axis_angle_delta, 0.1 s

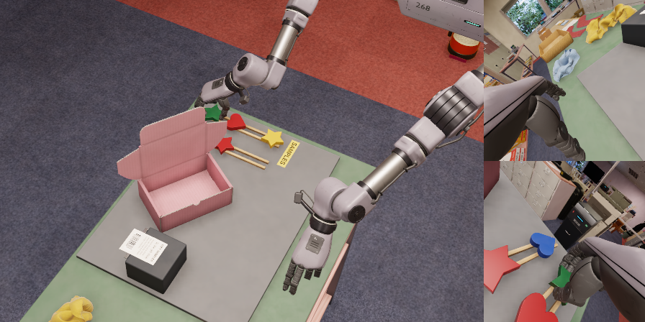R 216 -555 34, 0 0 -100, 38 -92 0, 36, tips 15 21 124, 23 73 126, 5 70 125, -11 40 63, -27 38 57. L 624 -90 107, 0 0 -100, -100 0 0, 96, tips 15 12 123, 26 -105 124, 5 -106 125, -11 -40 66, -27 -37 59. Base. Camera 1505 107 1595, -58 -25 -77, -45 89 6

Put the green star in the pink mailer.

right position: 0.2 0.2 2.1; rotation: 0.93 0.28 -0.23 0.2; gripper: 2.1; thumb: 0.2 1.7 -0.3; index: -0.1 -1.0 -0.2; middle: 0.0 -0.9 -0.2; ring: 0.0 0.0 -0.2; little: 0.0 0.0 -0.2
left position: 0.0 0.0 0.0; thumb: 0.0 0.0 0.0; ring: 0.0 0.1 0.0; little: 0.0 0.0 0.0
base: 0.0 0.0 0.0
